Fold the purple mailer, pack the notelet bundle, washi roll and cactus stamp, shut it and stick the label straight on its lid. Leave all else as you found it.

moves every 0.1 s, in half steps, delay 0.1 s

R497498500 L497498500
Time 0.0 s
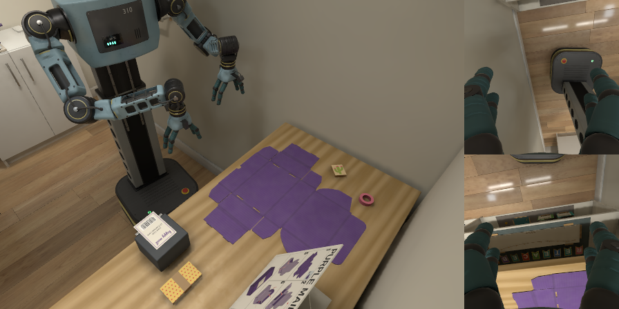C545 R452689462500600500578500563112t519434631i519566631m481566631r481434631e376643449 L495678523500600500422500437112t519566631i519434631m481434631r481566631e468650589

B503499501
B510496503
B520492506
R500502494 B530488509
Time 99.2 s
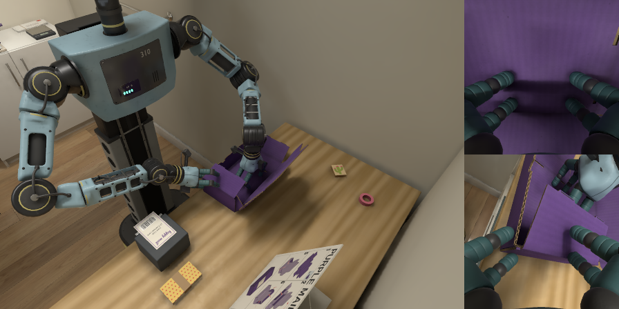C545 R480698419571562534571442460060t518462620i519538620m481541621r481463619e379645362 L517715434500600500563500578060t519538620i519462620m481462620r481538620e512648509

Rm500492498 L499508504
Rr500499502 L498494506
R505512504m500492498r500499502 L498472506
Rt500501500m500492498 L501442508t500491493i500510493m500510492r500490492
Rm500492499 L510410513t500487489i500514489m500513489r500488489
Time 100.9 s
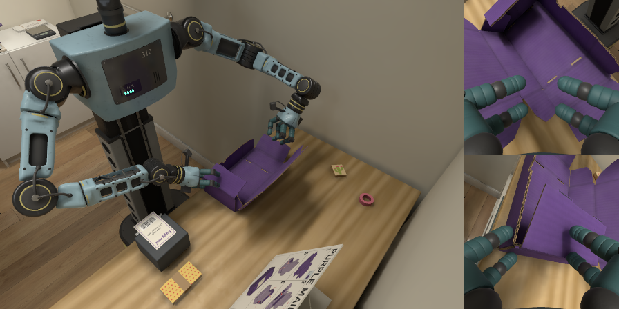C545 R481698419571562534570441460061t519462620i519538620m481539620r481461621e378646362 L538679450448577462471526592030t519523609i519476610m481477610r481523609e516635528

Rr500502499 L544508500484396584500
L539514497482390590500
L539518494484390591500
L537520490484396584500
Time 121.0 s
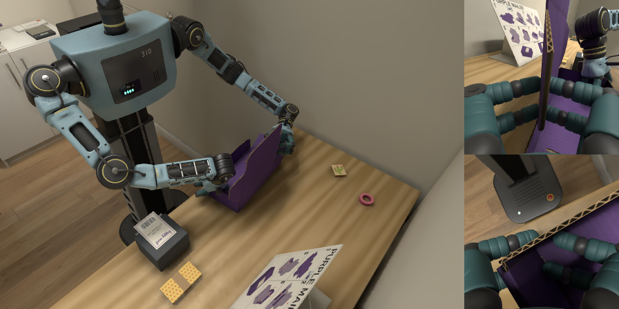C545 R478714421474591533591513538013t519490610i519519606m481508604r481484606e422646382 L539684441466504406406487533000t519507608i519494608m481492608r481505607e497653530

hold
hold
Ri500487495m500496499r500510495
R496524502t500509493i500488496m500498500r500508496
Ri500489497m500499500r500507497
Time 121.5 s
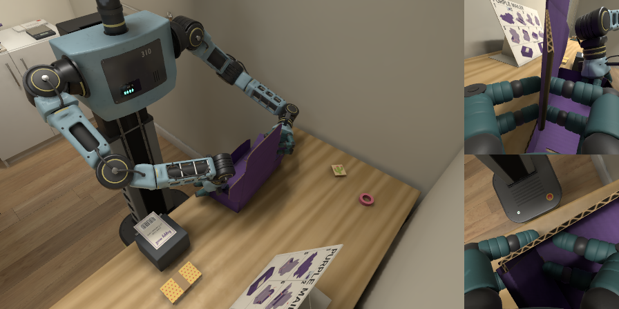C545 R478714421474591532592512538012t519490610i519518606m481508604r481484606e421646382 L539684441466504406406488533000t519507608i519494608m481492608r481505607e497653530

R496526502t500508494i500490498
Ri500491498m500500501r500506498
R496526502
R496528502t500508495
Ri500492499r500505499
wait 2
Rt500507495
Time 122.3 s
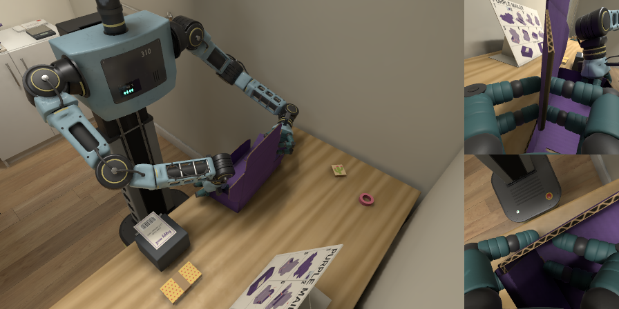C545 R478714421475591532592511538012t519490610i519518605m481509605r481484606e421646382 L539684441466504406406488533000t519507608i519494608m481492608r481505607e497653530

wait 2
R501502498500500500500
hold
R501502498
hold
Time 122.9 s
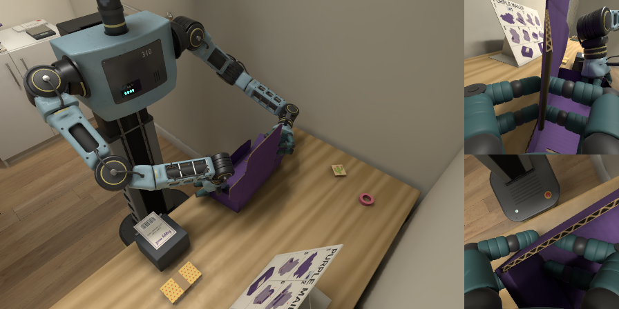C545 R479714421477592532592511537012t519490610i519518606m481510606r481484607e421646381 L539684441466504406406487533000t519507608i519494608m481492608r481505607e497653530

hold
R500500500500500500500
hold
R499500502
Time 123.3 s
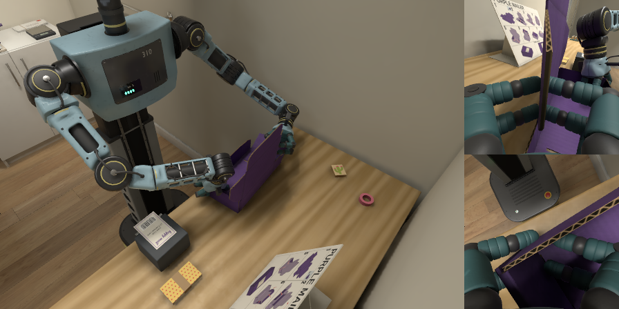C545 R479714421477592532593511536012t519490610i519518607m481510606r481484607e420646381 L539684441466504406406487533000t519507608i519494608m481492608r481505607e497653530

hold
R497500500500500500500
hold
hold
hold
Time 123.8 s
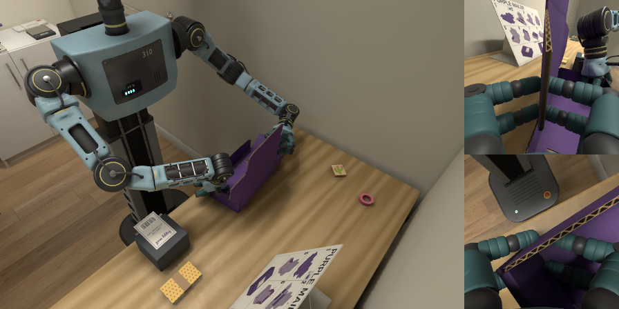C545 R479714421477592532593511535011t519490610i519518607m481510606r481484607e420647380 L539684441466504406406487533000t519507608i519494608m481492608r481505607e497653530

Rt500506496i500493497
R497510503502494504500t500503498i500497499m500499499r500502499
R493526505504490508500t500499500i500501500m500501500r500499500
R493530505504488508500t500497500i500503500m500503500r500497500
Rt500496499i500505501m500505500r500496500
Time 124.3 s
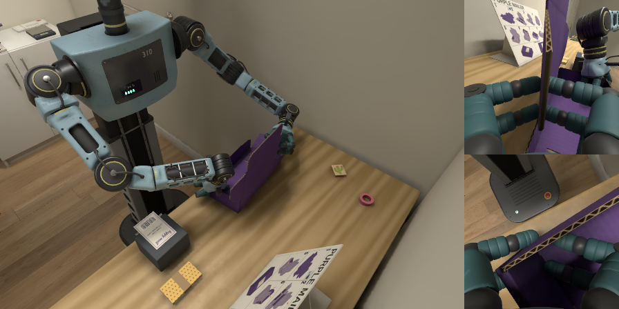C545 R479714421476591533592511537012t519489610i519518606m481510606r481484607e421646381 L539684441466504406406487533000t519507608i519494608m481492608r481505607e497653530

Rt500496499i500504502m500505500r500496500
Ri500502501r500498500
Rt500498500i500498500r500502500
R492524506i500495500m500501500r500503500
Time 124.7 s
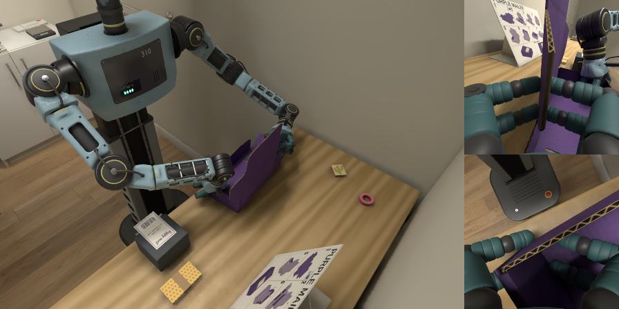C545 R479715421476592531592510539021t519485610i519522607m481516606r481480608e421646382 L539684441466504406406487533000t519507608i519494608m481492608r481505607e497653530

Rr500503500
hold
R492524506i500498500
hold
R492526506t500501500i500498499m500499500
Ri500497499
hold
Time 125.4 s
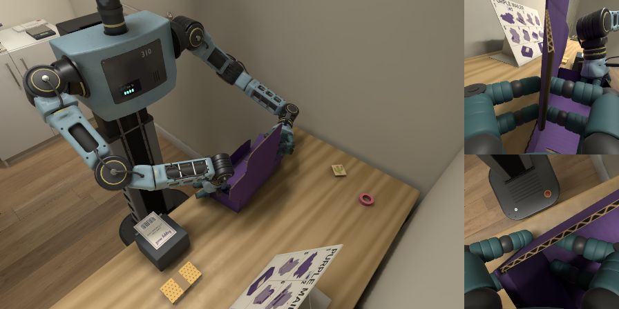C545 R479715421477592531592510539018t519484610i519518607m481517606r481483608e421646381 L539684441466504406406487533000t519507608i519494608m481492608r481505607e497653530

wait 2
Ri500497499m500499500 L496504499
L494506500
L490506502
Ri500497499 L489506504
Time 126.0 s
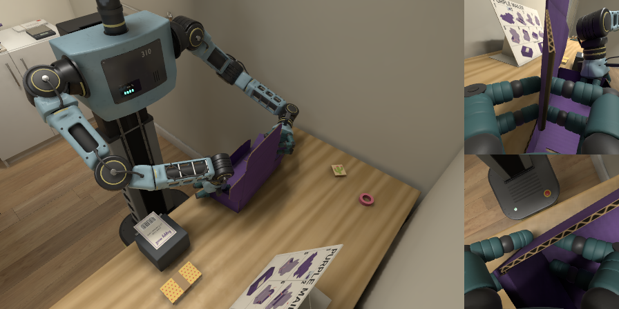C545 R479715421477592531592510539017t519484610i519517607m481516607r481483608e421646381 L539684441466504406406487533000t519507608i519494608m481492608r481505607e497653530

R493518505505494512500 L489508504
R495510503502490513500 L489508504
R495502503498488514500t500501500
R494494500496488515500
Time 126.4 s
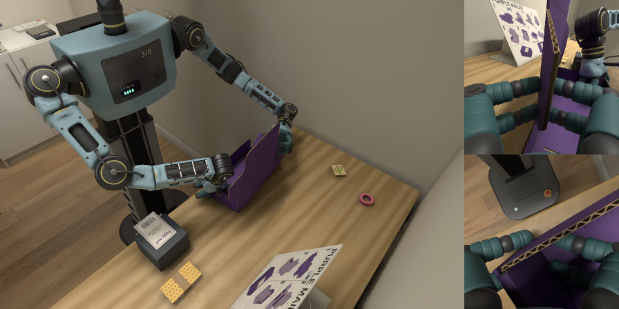C545 R479715420477592530591510539017t519484610i519517608m481516607r481483608e421646381 L538684442467504406406488533000t519507608i519494608m481491608r481504607e496653531

R496490502491490516500i500496498
R496488502487492518500
R496488502485494518500i500495497
R497490500486496517500i500495497m500499499
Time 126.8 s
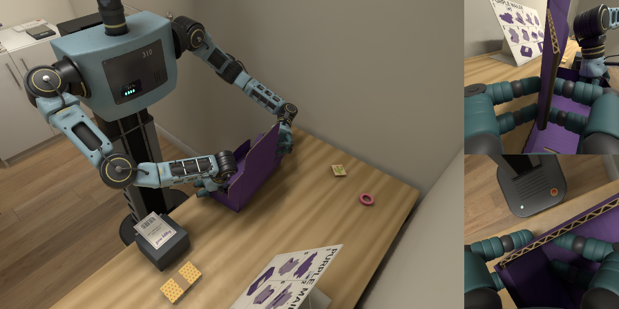C545 R478714420471592525589517542018t519484611i519518608m481516607r481483608e424645383 L538684442467504406406488533000t519507608i519494608m481491608r481504607e496653532

R497494500490498512500t500502498i500495497m500500499
hold
Rt500503497
R496500499t500509497i500496502m500502503r500499502
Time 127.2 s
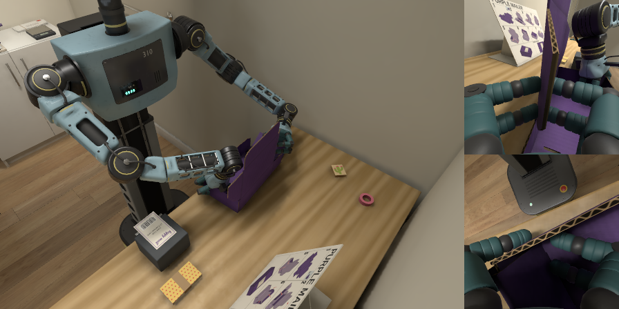C545 R478713420464591519587526541017t519483612i519516606m481516606r481483608e427643386 L538684442466504406406488533000t519507608i519494608m481491608r481504607e496653532

Rt500508498i500497503
R497502500m500502502r500499501
Rt500509496
R497502500t500510496i500496501 Lt500490491i500511494m500515489r500488487
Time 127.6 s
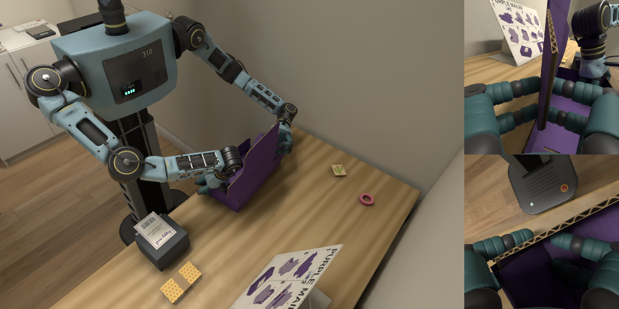C545 R478712420464591519587526541016t519484613i519516608m481518609r481482609e427643386 L537684442466504406406488533000t519507608i519494608m481491608r481504607e496653532

hold
Rt500511495i500500501
Rt500508493i500496498m500496498r500504498
Rt500512489i500489493m500489494r500511494
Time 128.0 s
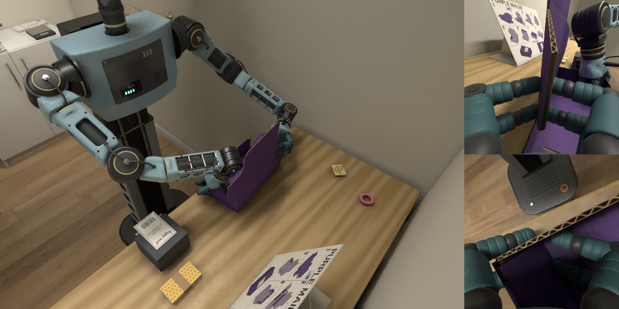C545 R478713420464591519588526541015t519486615i519517610m481519609r481482609e427643386 L537684442466504406406488533000t519507608i519494608m481492608r481504607e496653532

Rt500515485i500483488m500484489r500516489
Rt500516485i500482487m500485489r500514489
Rt500516486i500482488m500490493r500512491
hold
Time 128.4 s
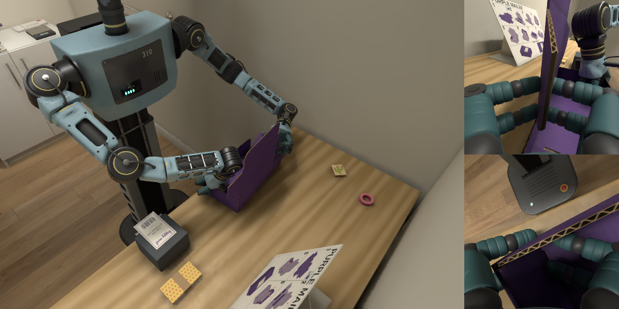C545 R478713420464591519588526540013t519488612i519517607m481512605r481488606e427644386 L537684442466504406406488533000t519507608i519494608m481492608r481504607e496653532

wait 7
R499502502t500515488i500484491m500491495r500510493
R497506503t500514489i500485492m500493496r500509494
R497510503t500513489i500486492r500508494
R497512503t500513490i500486493m500494497r500507495
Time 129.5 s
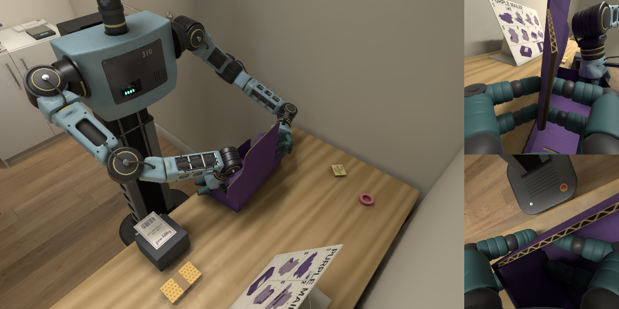C545 R478713420464591519588526540013t519488612i519517607m481512605r481488606e427644386 L537684442466504406406488533000t519507608i519494608m481492608r481504607e496653532

R497514503i500487493m500495497
R497516503t500512490i500487494r500507496
R497518503i500488494
R497520503m500496498r500506496
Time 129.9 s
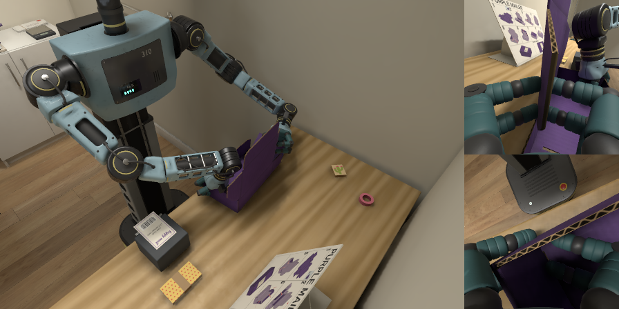C545 R478714420465592519588525540013t519487612i519516607m481511605r481487606e427644387 L537684442466504406406488533000t519507608i519494608m481491608r481504607e496653532

Rt500512491
hold
Ri500489496
hold
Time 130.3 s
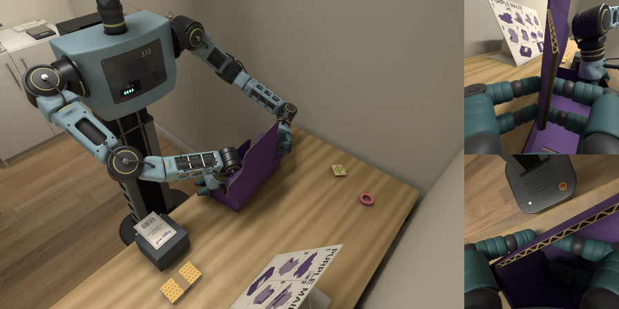C545 R478714420465592519588525540013t519487612i519516606m481511604r481487606e427644387 L537684442466504406406488533000t519507608i519494608m481491608r481504607e496653532

hold
R496518502505496507500
R496518502506496508500
R496518502507496511500
R496518502510496513500
R496518502511496515500
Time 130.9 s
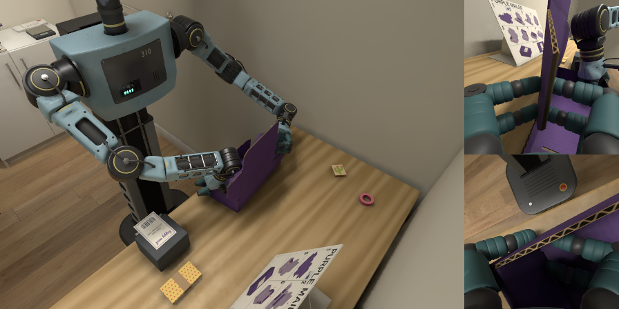C545 R478714420464591519588526540013t519487612i519516606m481511604r481487606e428644387 L537684442466504406406488533000t519507608i519494608m481491608r481504607e496653532

R496518502513496516500
R496518502513496516500
R496520502513496516500
hold
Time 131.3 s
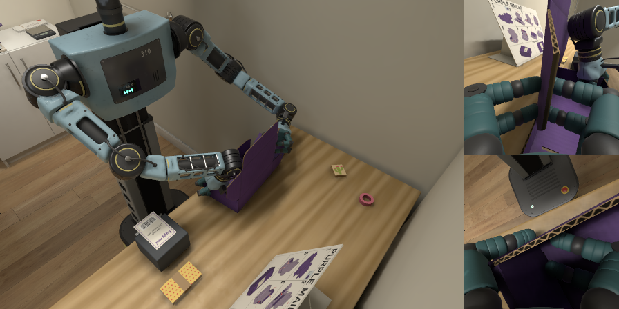C545 R478714420462590521587528540013t519487612i519516606m481511605r481487606e429643389 L537684443466504406406488533000t519507608i519494608m481491608r481504607e496653532

hold
hold
hold
R496514502509496511500t500514489i500488494m500495497r500509495 L500506497
R497510500506496508500t500516487i500484491m500491495r500512493 L498504499
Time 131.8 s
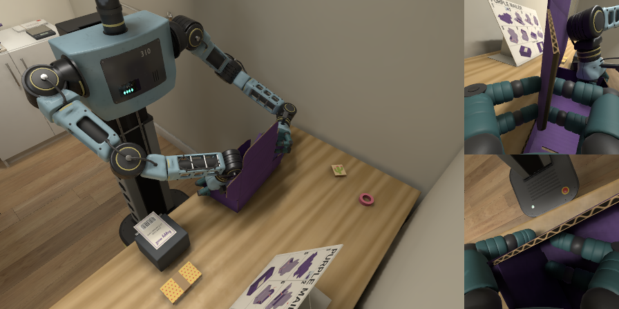C545 R478714420461590521587528540013t519487612i519516606m481511605r481486606e429643389 L537684443466504406406488533000t519507608i519494608m481491608r481504607e496653532

R499504502503498505500t500516486i500484490m500491494r500513492 L497502500502500501500
R497500500503498503500 L494500498
R489500491503502503500i500484490m500491493 L489500488
R477500481503504503500 L479500472500504503500i500511493m500515488r500489488
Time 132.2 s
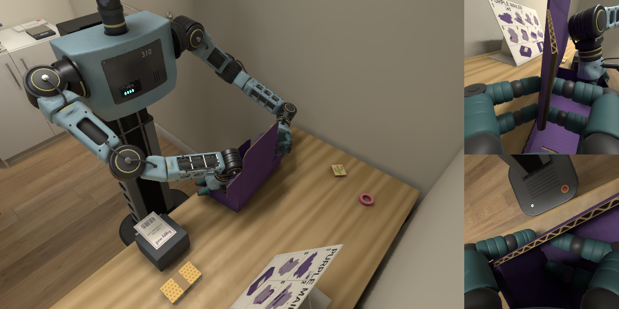C545 R478714420463591520588527539012t519487612i519516606m481511605r481487606e428644388 L537684443467504406406488533000t519507608i519494608m481492608r481504607e496653533

R462500465505506504500m500490492 L464500449500506503500
R448500451505506504500e456504447 L451500428502510501500
R440500444505508504500 L446500418500510500500
R441502443502508504500 L446500418500510500500
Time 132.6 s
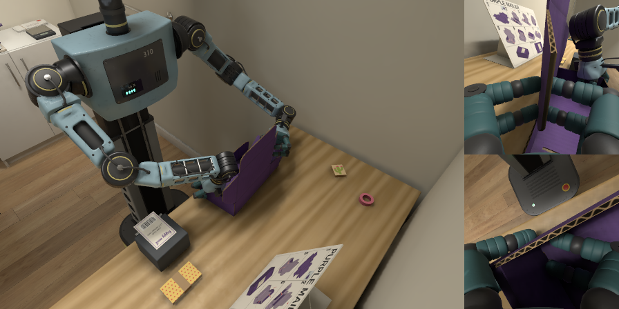C545 R474714416464591522589527536012t519487612i519515607m481512606r481488606e422645382 L533684437464504407407488535000t519507608i519494608m481492608r481505607e495655530

R443502447502508504500 L448500422502510501500
R446502449502508504500 L449500423502510501500
R451502453502506504500 L454500430502508501500
R458502460502506504500t500512491i500487493m500492494r500509494 L459500440502508501500
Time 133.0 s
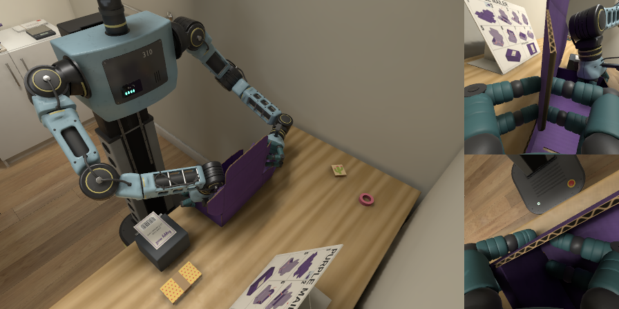C545 R465714407465591524591527531012t519487612i519515607m481512606r481488606e413645373 L526684424459504409409488541000t519507608i519494608m481492608r481505607e495657524

R472502474t500504497i500495498m500497498r500503498 L471500460
R485502487t500499500i500501500m500501500r500499500
R493502496t500497499i500503500m500503500r500497500
R497502500503498503500t500495499i500506500m500505500r500495500
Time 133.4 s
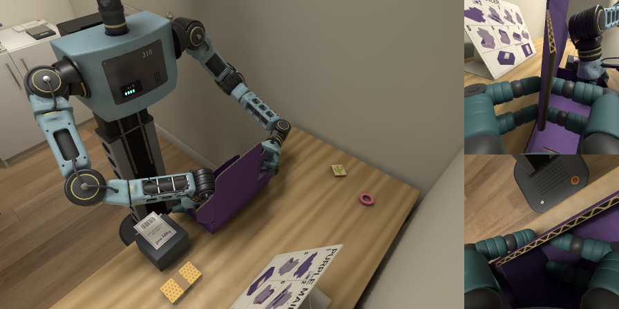C545 R460714401466591525592527528014t519486613i519516607m481512606r481487606e407645369 L521684417456504410411488544000t519507608i519494608m481492608r481505607e496659520

R497502500t500489497i500512504m500513503r500488503
Rt500487496i500508503r500487504
Rt500492497i500503501m500507502
Rt500499499m500502501r500498501
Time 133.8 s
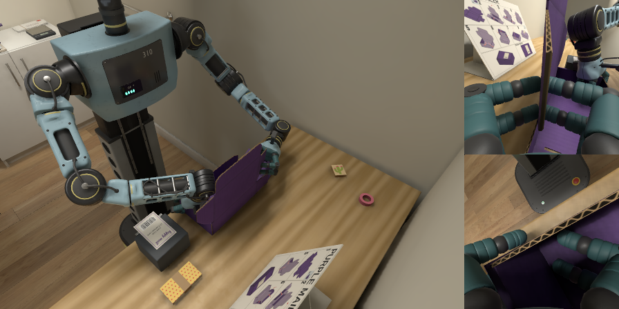C545 R460714401465590525592527529033t519475610i519525609m481522608r481477609e407645369 L521684417456504411411488544000t519507608i519494608m481492607r481505607e495659520

Ri500499500m500502502r500501500
Rt500500501
Rm500503502
Lt500492493i500508494m500511492r500490491
Rm500504503 Lt500497498i500503498m500504498r500497497
R497500500 Lt500501500i500499500m500499500r500501500
Rm500505503 Lt500503500i500497500m500497500r500503500
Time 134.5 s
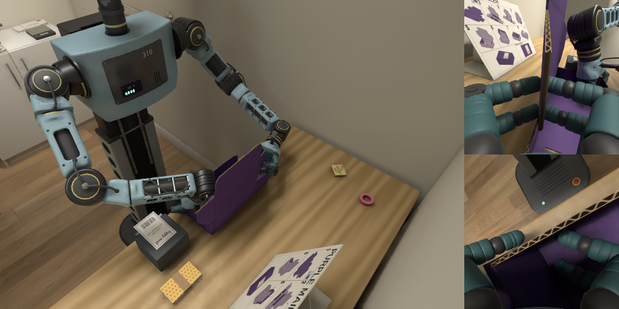C545 R460714401465590525591528530033t519475610i519524609m481523608r481475610e407645369 L521684417455504411411487544000t519507608i519493608m481491608r481506607e495659520

Rm500505503 Lt500505500i500495500m500495500r500505500
Rm500505503 Lt500507500i500492500m500494500r500509500
Lt500507501m500494500r500507501
Rm500506503 Lt500503501i500496501m500498501
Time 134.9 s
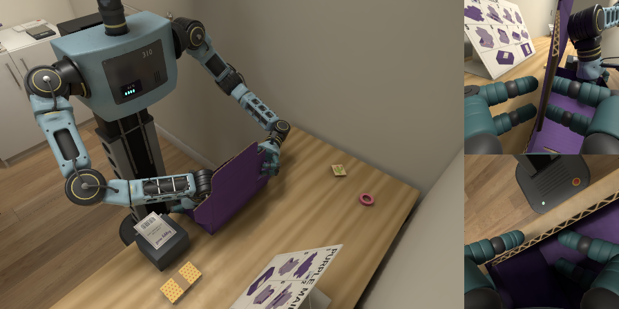C545 R460714401465590526591528530033t519475610i519524609m481523609r481475610e407645369 L520684417455504411411487544010t519514608i519487608m481486608r481512608e495659520

R497500500498500499500t500499500i500501500m500507503r500499500 Lt500500501
R497488500496500489500 Lr500501501
R498468499491498477500t500497503i500504503m500510506r500497503 Lt500499500
R500438500486492464500i500503503
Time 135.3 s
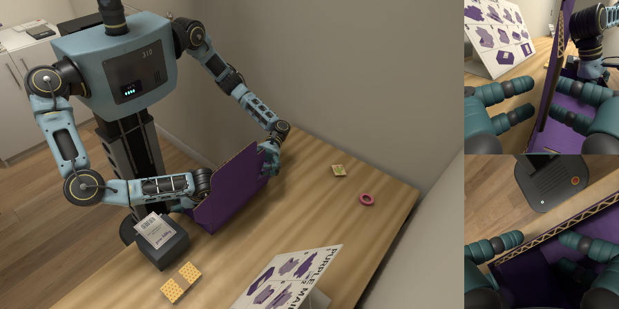C545 R460713401467591524592525529034t519475610i519525609m481527611r481475610e406645368 L521684417455504411411487544014t519515609i519485609m481485609r481515609e495659520

R501412498481486458500t500497503i500504503m500503502r500496503 Lt500506500i500494500m500494500r500506500
R508408499481474460500t500491507i500511508m500509506r500489508 Lt500515505i500485505m500485505r500515505
R521416497481460466500t500491507i500510508m500508506 L499500502t500524516i500473520m500473520r500527520
R555438494483436470500t500492506i500508506m500506505 L505500510t500522520i500475521m500475521r500525521e507494504
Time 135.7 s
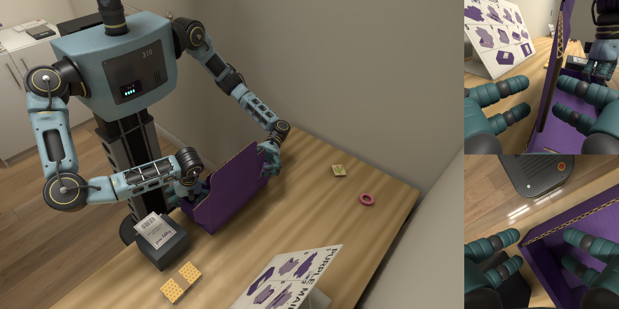C545 R461700401487598513593508536049t519467616i519532616m481534617r481467616e400641362 L520684417455504411411487544032t519525613i519476612m481476612r481524612e495659520

R590460492483418473500m500502502 L513500519
R608494499487428478500t500499501r500499501 L520500532r500508506
R603526508490452487500 L525500542t500503502
R573558512e559506539 L527500552
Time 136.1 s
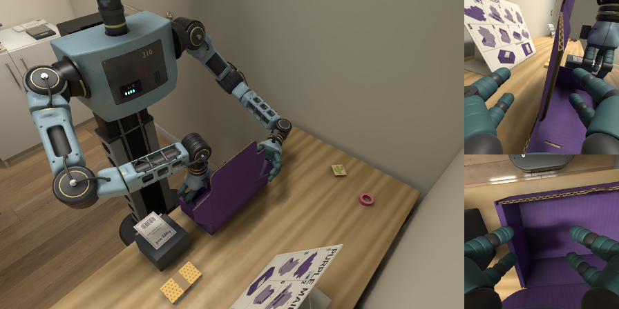C545 R475695400498600502573500569060t519462620i519538620m481538620r481462620e407637362 L523684420456504411411487544072t519543630i519455631m481455631r481545631e496658521

R541582511 L525498557
R516588506500498497500 L520500564
R502586504 L508504565
R497572500 L496504557505504494500
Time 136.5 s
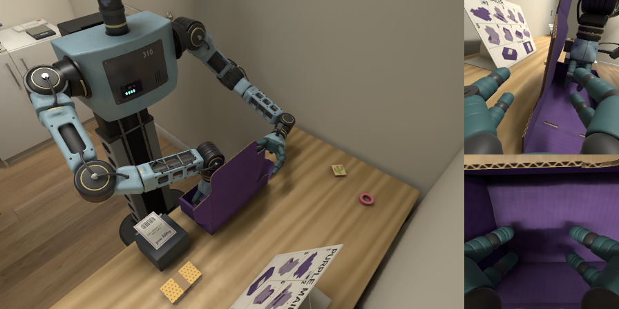C545 R483707401499600500568501573060t519462620i519538620m481538620r481462620e415639368 L527684429456504410411487543075t519545631i519455631m481454631r481546631e497656525

R496558502 L487504547514506486500
R497538500 L478502539529512475500
R496524499 L473502532544518464500
L470502530557524454500e550414558
